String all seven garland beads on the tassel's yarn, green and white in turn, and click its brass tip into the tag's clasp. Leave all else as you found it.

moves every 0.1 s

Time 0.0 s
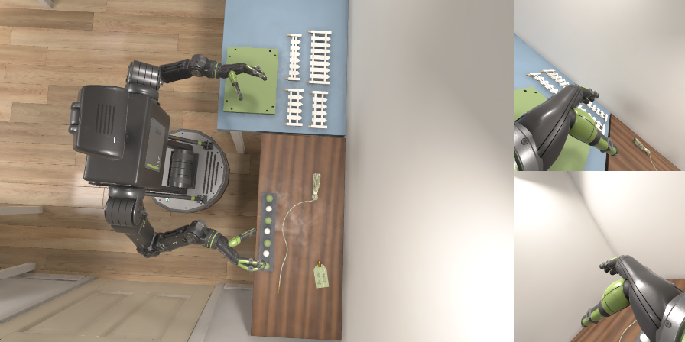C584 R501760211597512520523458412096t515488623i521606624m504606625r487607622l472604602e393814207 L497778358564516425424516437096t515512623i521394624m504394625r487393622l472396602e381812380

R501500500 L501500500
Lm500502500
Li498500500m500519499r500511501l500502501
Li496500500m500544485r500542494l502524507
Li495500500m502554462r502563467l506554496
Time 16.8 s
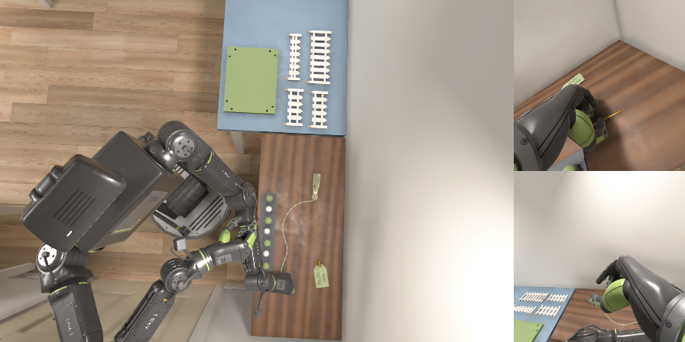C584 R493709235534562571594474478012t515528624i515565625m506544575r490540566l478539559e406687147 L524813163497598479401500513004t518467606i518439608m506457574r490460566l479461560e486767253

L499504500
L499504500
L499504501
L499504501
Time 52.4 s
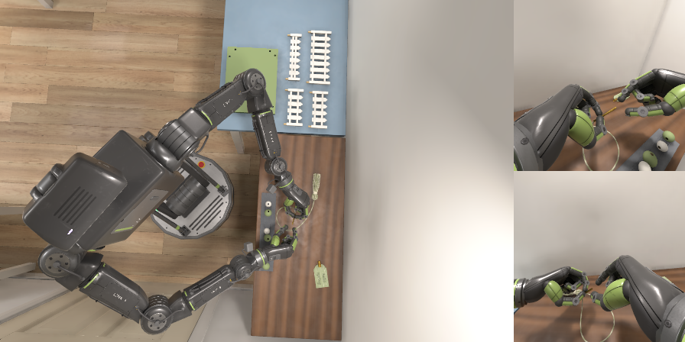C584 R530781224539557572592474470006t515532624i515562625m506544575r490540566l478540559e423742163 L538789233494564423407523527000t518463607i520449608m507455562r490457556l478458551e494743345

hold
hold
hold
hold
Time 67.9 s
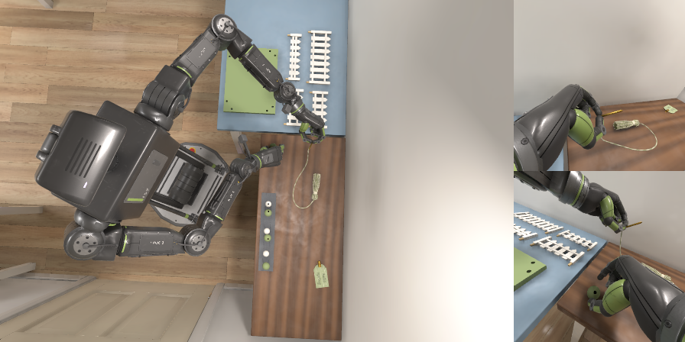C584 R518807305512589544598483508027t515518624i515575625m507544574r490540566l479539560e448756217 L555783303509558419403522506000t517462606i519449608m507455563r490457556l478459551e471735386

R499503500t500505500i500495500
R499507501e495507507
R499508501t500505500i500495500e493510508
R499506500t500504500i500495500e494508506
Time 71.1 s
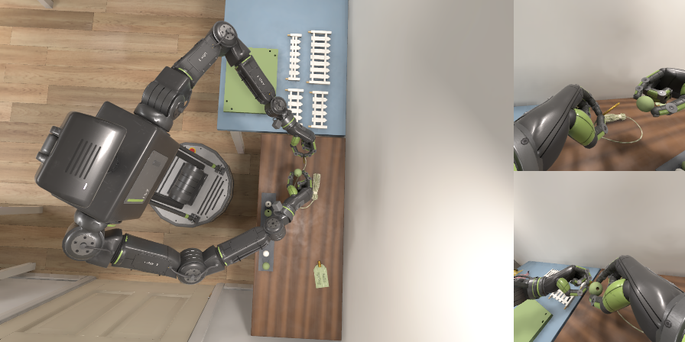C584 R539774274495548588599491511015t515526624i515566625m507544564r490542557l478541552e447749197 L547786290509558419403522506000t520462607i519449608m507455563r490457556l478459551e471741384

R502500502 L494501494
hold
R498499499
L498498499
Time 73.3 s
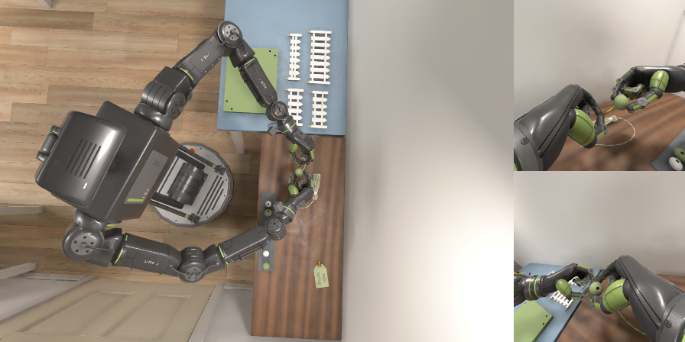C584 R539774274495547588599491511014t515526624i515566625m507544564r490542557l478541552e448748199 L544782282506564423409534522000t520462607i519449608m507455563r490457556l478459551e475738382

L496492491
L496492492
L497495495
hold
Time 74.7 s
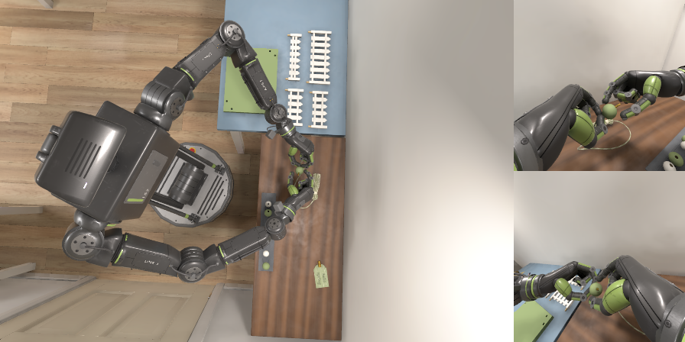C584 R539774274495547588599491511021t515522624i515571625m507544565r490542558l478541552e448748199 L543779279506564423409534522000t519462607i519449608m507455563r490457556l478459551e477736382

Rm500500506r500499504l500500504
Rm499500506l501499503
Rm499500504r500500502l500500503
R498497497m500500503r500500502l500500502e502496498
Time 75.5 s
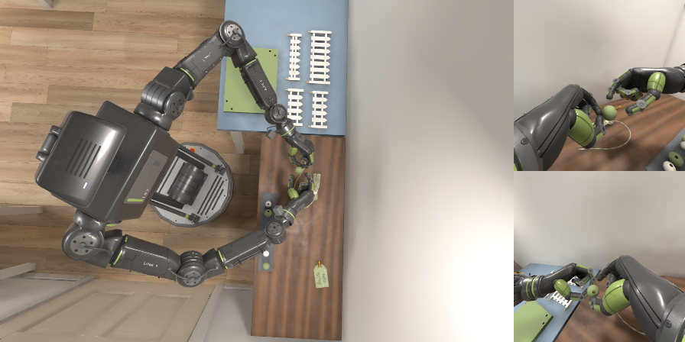C584 R539772270495547588599491510022t515521624i515573625m506543574r490541564l478540558e448746195 L543779279506564423409534522000t517462607i519448609m507455563r490457556l478459551e477736382

R498492489r500499501l501499501 L497513499500501500500
R497494490499501499500r500499501 L496519499500502500500
R496497491497503498500 L496521499
R495500493496505497500 L497515498500501500500
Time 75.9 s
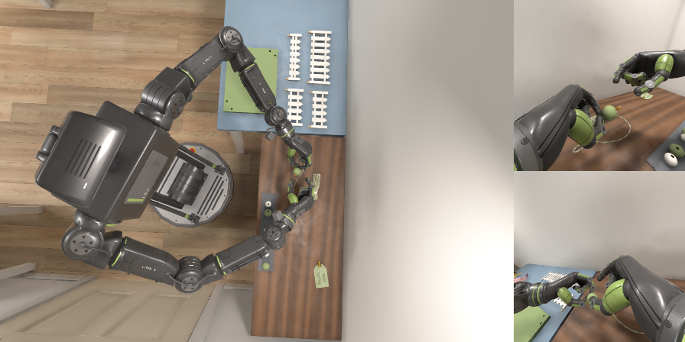C584 R539770266498549587599490509022t515521624i515573625m506543574r490540566l479539559e446745191 L543787279505564423409534523000t517462607i519448609m507455563r490457556l478459551e475743380

R494501496496506496500 L498506499
R494503499496506496500
R495504500495506496500
R495505499495506497500e502485491
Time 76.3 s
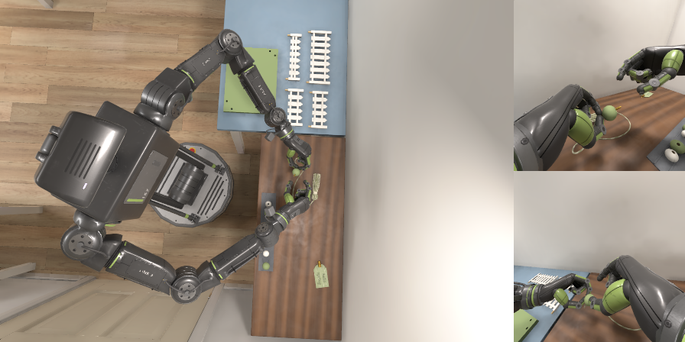C584 R537772265509555583599484500022t515521624i515573625m506543574r490540566l479539559e445740185 L542789279504564423409534524000t517462607i519448609m507455563r490457556l478459551e475745379

R495505499496506497500e501489494
R493503502497505497500e499496496
R491502506497503496500
R493504504497505496500
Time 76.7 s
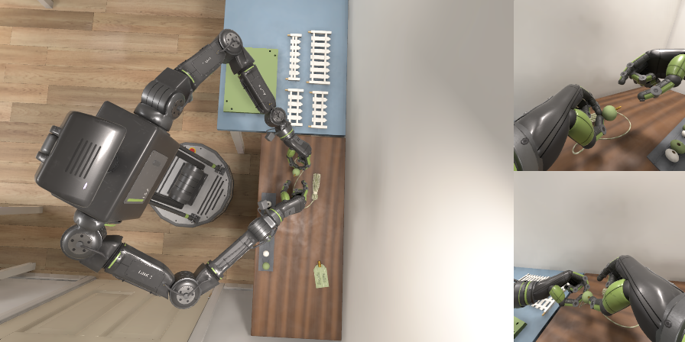C584 R535774266517559579598479495022t515521624i515573625m506543574r490540566l479539559e444741183 L542789279504564423409534524000t517462607i519448609m507455563r490457556l478459551e475745379

R496506501496507496500
R498507501496506496500
R500506505497504498500
R501505507499502499500
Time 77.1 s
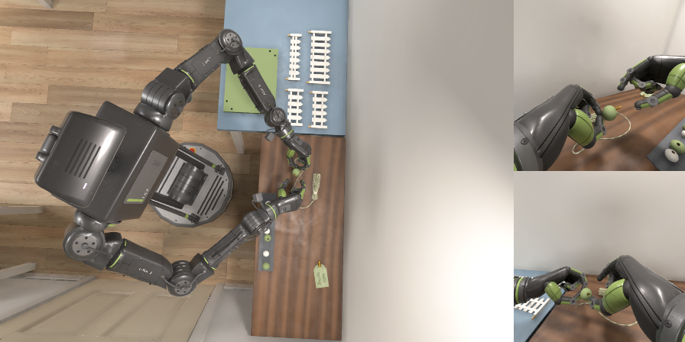C584 R535778267526562574596475488022t515521624i515573625m506543574r490540566l479539559e438754188 L542789279504564423409534524000t517462607i519448609m507455563r490457556l478459551e475745379

R501505507
R500504506
R500501502
R499500500
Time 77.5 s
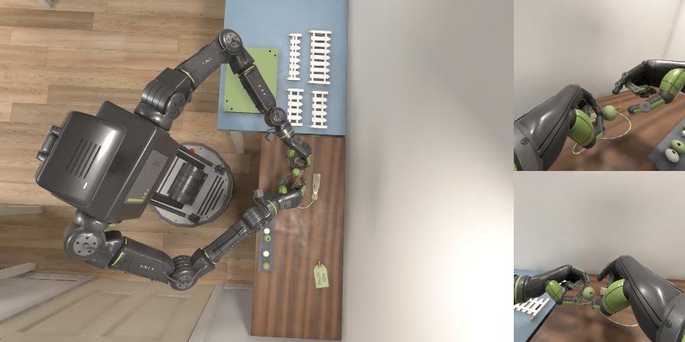C584 R536780269527562574596474487022t515521624i515573625m506543574r490540566l479539559e439756190 L542789279504564423409534524000t517462607i519448609m507455563r490457556l478459551e475745379

R498499500
hold
hold
hold
R497502504500504496500t500504500i499495500
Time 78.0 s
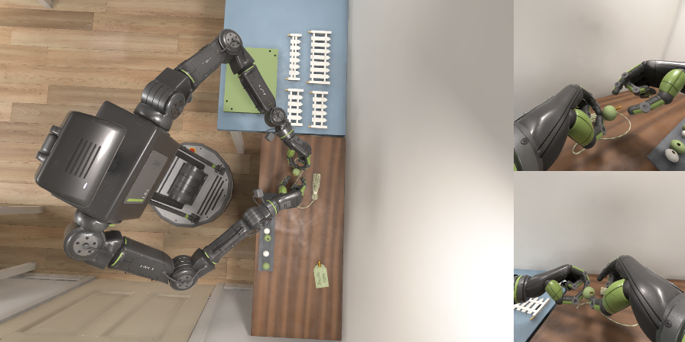C584 R536780269527562574596474487022t515521624i515573625m506543574r490540566l479539559e439757190 L542789279504564423409534524000t517462607i519448609m507455563r490457556l478459551e475745379

R496506507500508493500
R496507507500509493500t500504500i500495500
R497506506500508493500t500504500i500494500
R498504503500505496500i500494500
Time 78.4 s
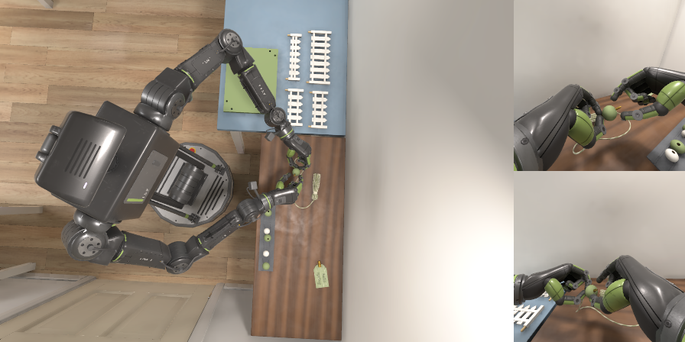C584 R535783272541559570591465476014t515526624i515567626m506543574r490540566l479539559e430771202 L542789279504564423409534524000t517462607i519448609m507455563r490457556l478459551e475745379

Rt500503500i500494500
Rt500504500i501494500
Rt500504500i501494500
Rt500504500i501494500
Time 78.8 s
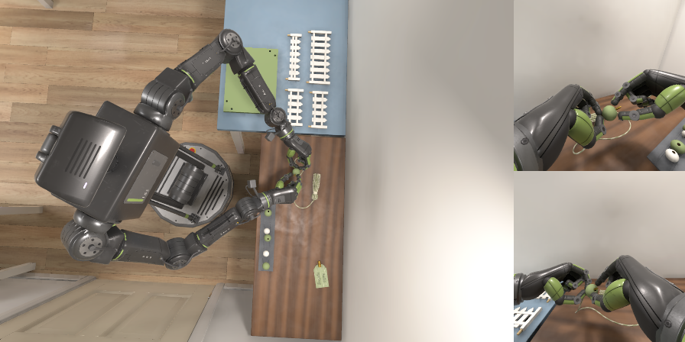C584 R536783272543559569590464475006t515531624i516559626m506543574r490540566l479539559e429772203 L542789279504564423409534524000t517462607i519448609m507455563r490457556l478459551e475745379

Rt500504500i501494500
Rt500504500i501494500
Rt500504500i501495499
Rt500504500i500496499 Lt502491495i502511492
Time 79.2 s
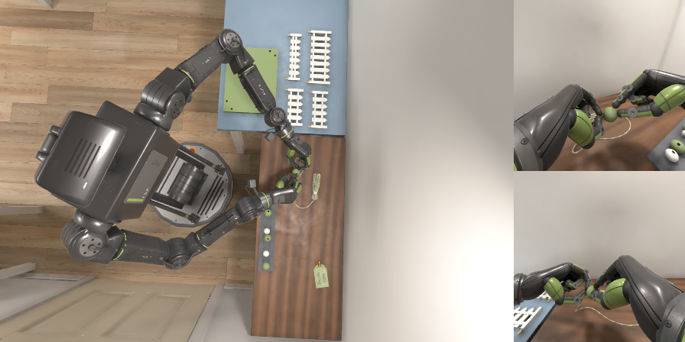C584 R536783272543559569590464475000t515535624i517552626m506543574r490540566l479539559e429772203 L542789279504564423409534524000t514461606i519448609m507455563r490457556l478459551e475745379

Rt500504500
Rt500504500
Rt500505500
Rt500505500
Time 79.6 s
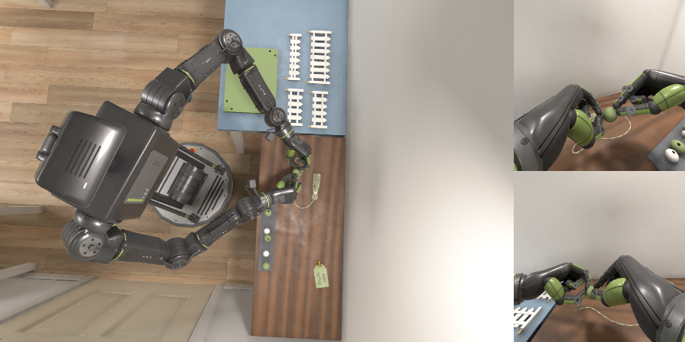C584 R536783272543559569590464475000t515539625i517551626m506543574r490540566l479539559e429772203 L542789279504564423409534524000t515461606i519448609m507455563r490457556l478459551e475745379

Rt500504499i501495499m500500499r500500499
Rt500504498m500500497r500500498l500500498
Rt500504498r500500497
Rt500504499i500498500m500500498r500501498
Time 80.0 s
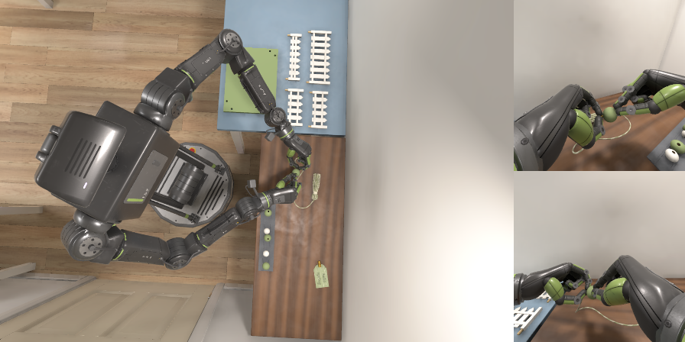C584 R536783272543559569590464475000t515539625i517550625m506544572r490540564l479539558e429772203 L542789279504564423409534524000t515462606i519448609m507455563r490457556l478459551e475745379

Rt500505499
Rt500506499i500497499
Rl500500499
Rm500500499r500500499
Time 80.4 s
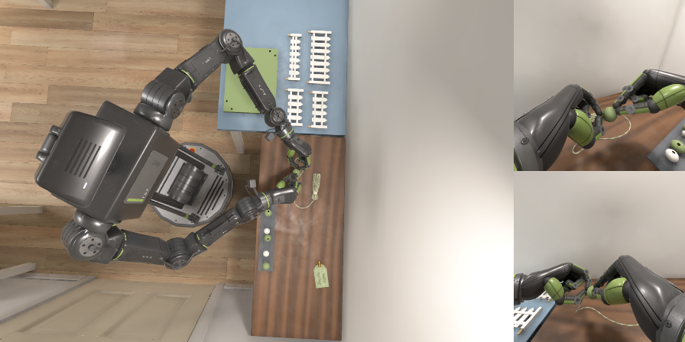C584 R536783272543559569590464475000t515540625i517552626m506544571r490541563l479539557e429772203 L542789279504564423409534524000t515462606i519448609m507455563r490457556l478459551e475745379

hold
Rm500500499
hold
Rt500504498i501496499 Lt504491495
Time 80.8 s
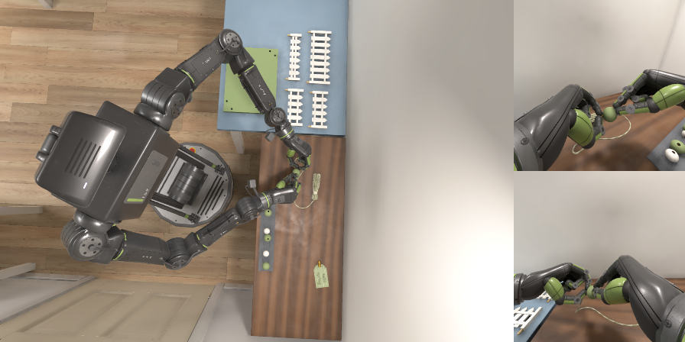C584 R536783272543559569590464475000t515540625i517551626m506544570r490541562l478539556e429772203 L542789279504564423409534524000t515462606i519448609m507455563r490457556l478459551e475745379

hold
hold
hold
hold
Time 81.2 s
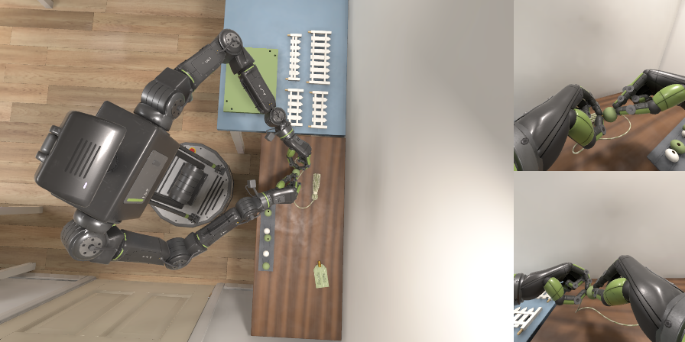C584 R536783272543559569590464475000t515540624i517551626m506544570r490541562l478539556e429772203 L542789279504564423409534524000t517462607i519448609m507455563r490457556l478459551e475745379

hold
Rt500502499i500500499m500500501
Rt500496500i499506501m500500503r500500502l500500502
Rt500492500i498514502m500500504r500499503
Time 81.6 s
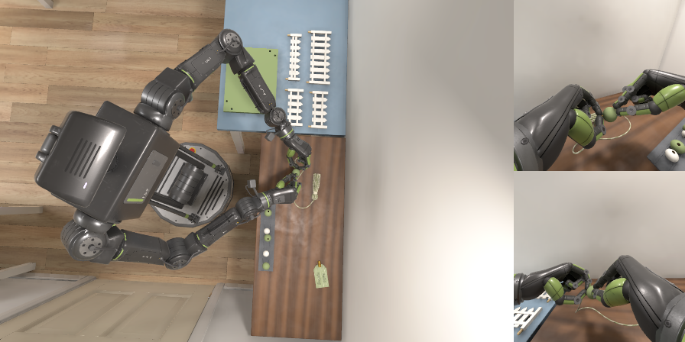C584 R536783272543559569590464475000t515537624i517551626m506543572r490541563l478539557e429772203 L542789279504564423409534524000t517462607i519448609m507455563r490457556l478459551e475745379

Rt500493500i498513501
Ri499509500m500500502r500500502l500500502
Ri500503498
hold
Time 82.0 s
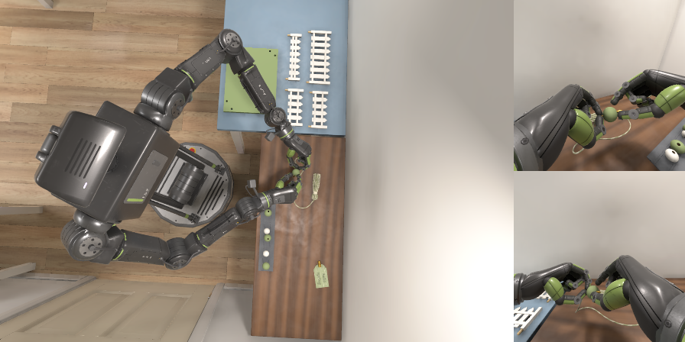C584 R536783272543559569590464475006t515531624i516562626m506544574r491540566l478539560e429772203 L542789279504564423409534524000t517462607i519448609m507455563r490457556l478459551e475745379

Rl501500500
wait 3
R498498499
R496496496t500501500
R494493493
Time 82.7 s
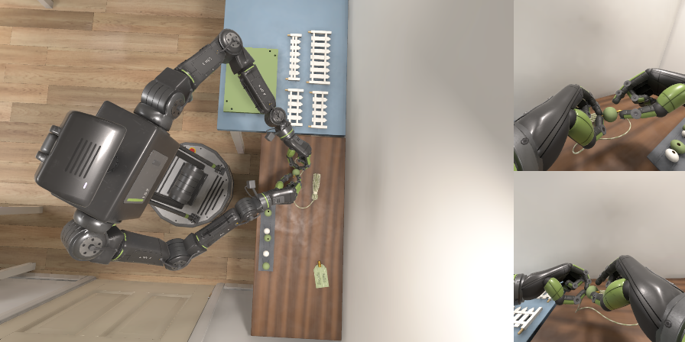C584 R535782272543559569590464475007t515531624i516562625m506544575r491540566l479539559e429772203 L542789279504564423409534524000t517462607i519448609m507455563r490457556l478459551e475745379

R495494494
hold
hold
hold
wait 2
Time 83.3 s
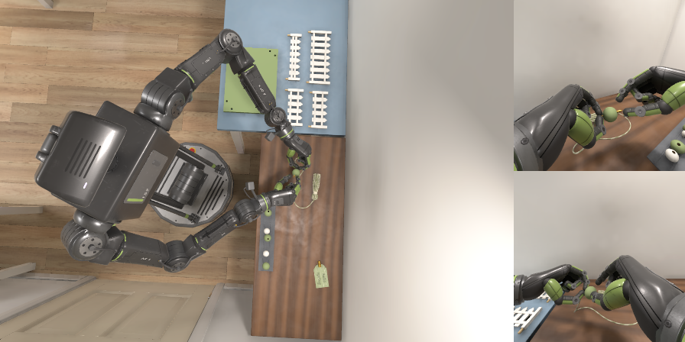C584 R534782271543559569590464475006t515532624i516562625m506544575r491540566l479539559e428772201 L542789279504564423409534524000t517462607i519448609m507455563r490457556l478459551e475745379

R500504499506500497500t500505500i500496500
R501509500512499494500
R501511500514499493500t500505500i500496500
R500509501513499493500t500505500i500495500
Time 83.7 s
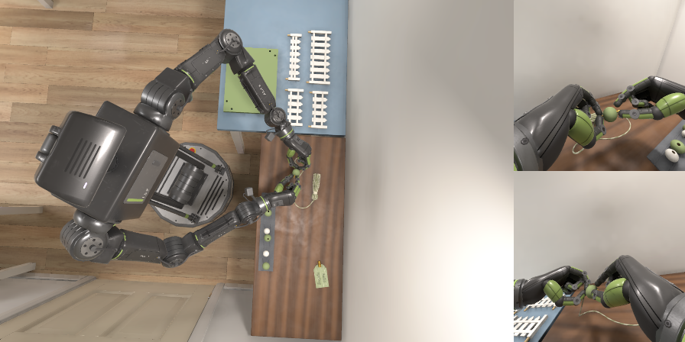C584 R535785271546543578587462469000t515537625i516558626m506543575r491540566l479539559e425775204 L542789279504564423409534524000t517462607i519448609m507455563r490457556l478459551e475745379

R500506500t500499500
R499502499502500499500t500499500i501495500
Rt500502499i501497499
Rt500506499i501496499m500500498r500500498l500500499
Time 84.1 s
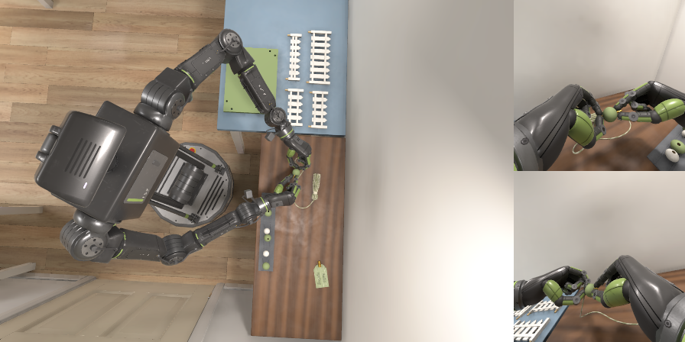C584 R535786271547538580586461468000t515537625i517554626m506543574r491540566l479539559e425776206 L542789279504564423409534524000t517462607i519448609m507455563r490457556l478459551e475745379

Rm500500497r499500497l500500498
Ri500497499m500500497l500500497
Rm500500497r500500498
hold
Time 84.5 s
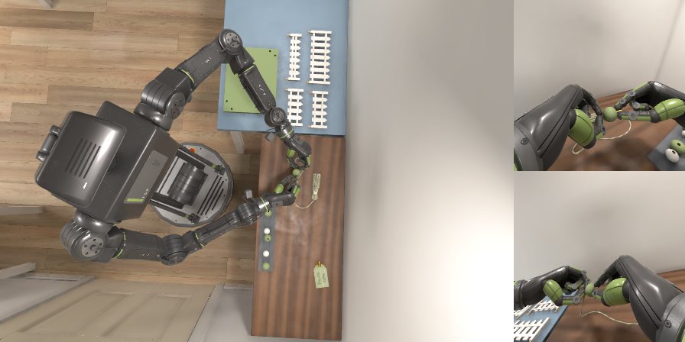C584 R535786271547539579586461468000t515538625i516554626m506544570r490540562l479539556e424776206 L542789279504564423409534524000t517462607i519448609m507455563r490457556l478459551e475745379

hold
Rt500505498i501495498m500500499r500501499l500501499 Lt502495498i501506496
Rt500506498i501494498m500500498r500501498 Lt500501500i500501500
Rl500501499 Lt500502500i500498500
Rl500500499 Lt500505500i500495500
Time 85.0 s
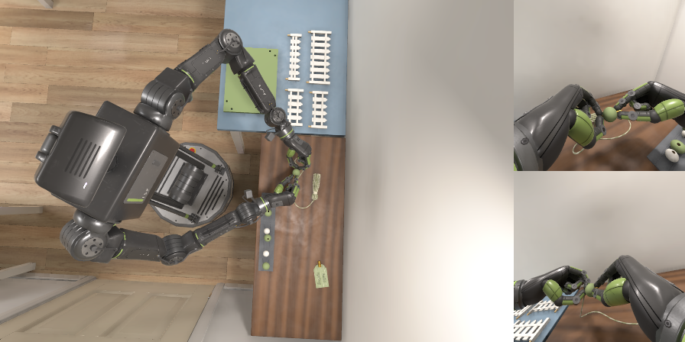C584 R535786271547539579586461468000t515539624i516554626m506544568r490541561l478540555e424776206 L542789279504564423409534524000t517463607i519448609m507455563r490457556l478459551e475745379

Rm500500499 Lt500509500i499486500m500501503r500501502l500501502
Lt500506501i498486499m500501506r500503503l501503503
Lt501503500i499492499m500500506r500502506l501502505
Li499499499m500500506r500501504
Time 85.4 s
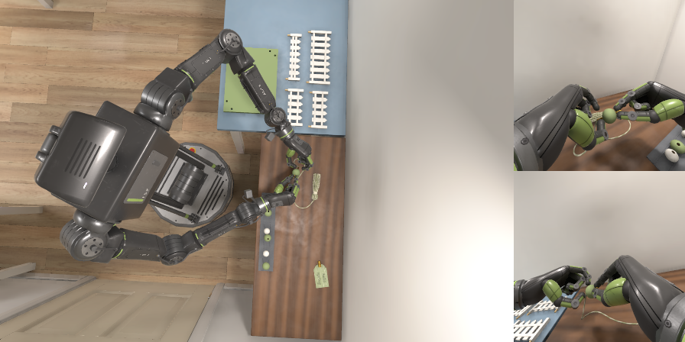C584 R535786271547539579586461468000t515539624i516554625m506544568r490541560l478540555e425776206 L542789279504564423409534524010t517470607i518434608m507456568r490460560l479461554e475745379

Li500502500m499501505l500500503
Lr500500502
L499497504500502499500m500500502r500500502l500500502
L501493511500505498500r500500502
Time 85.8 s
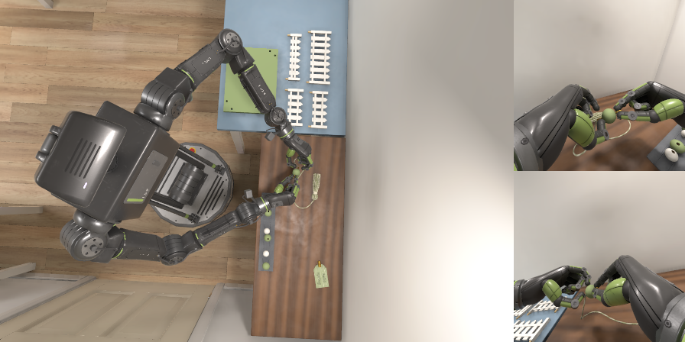C584 R535786271547539579586461468000t515539624i516554625m506544568r490541560l478540555e425776206 L542789280504564423410535525009t518470607i518436608m506457573r490460563l478461557e475744380

R499498500498500501500 L502491515500506498500m500500501r500500502l501500502
R499497500493500504500 L502490516500506498500r500500502
R498496499489500506500 L501493512500504498500l500500501
R498497498488500506500 Lr500500501
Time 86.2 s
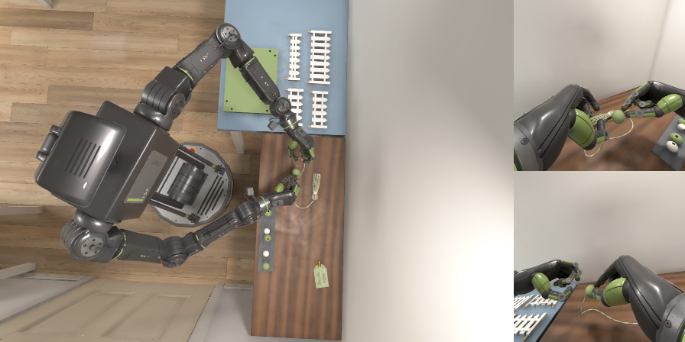C584 R535786271544548575588463472000t515539624i516554625m506544568r490541560l478540555e426775204 L544785286499564423413538532009t518470607i518436608m506456574r490460565l479461559e473741382

R499498499489500506500e513487490
R499497499489500506500
R499497500491500505500
hold
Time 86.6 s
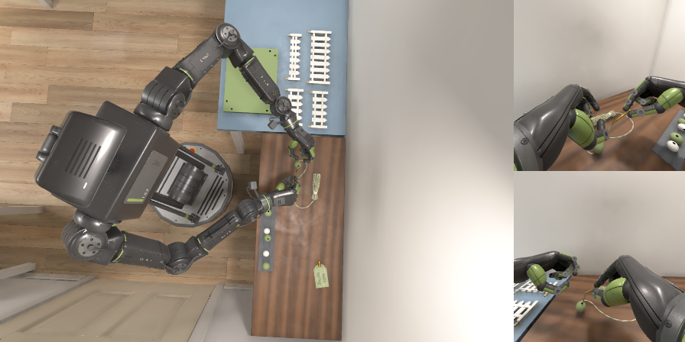C584 R535786270539563567592467477000t515539624i516554625m506544568r490541560l478540555e431769200 L544785286500564423413538532009t518470607i518436608m506457574r490460566l478461560e473741382

R498498500
hold
L498498500500501500500
hold
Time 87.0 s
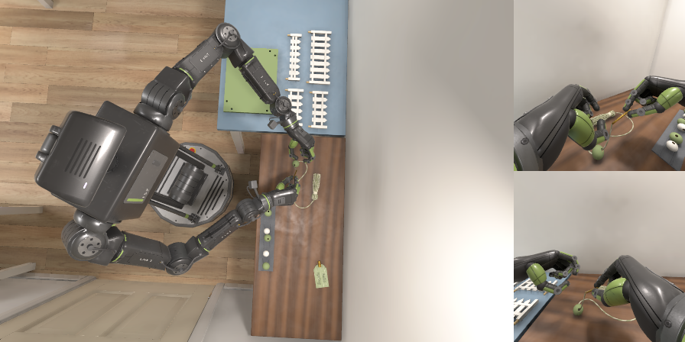C584 R535786271539564566592467478000t515539624i516554625m506544568r490541560l478540555e431769199 L544785286499564423413538533009t518470607i518436608m506457574r490460566l478461560e473741382

Rt502506499i501495499r499500499
hold
hold
hold
